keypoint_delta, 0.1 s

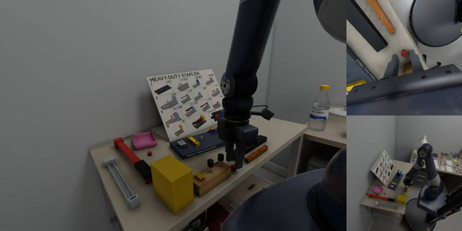R 158 287 409, 0 100 1, 34 1 -94, 28. Camera 318, -2 31 95, 100 8 0

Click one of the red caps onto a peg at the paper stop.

R500515500
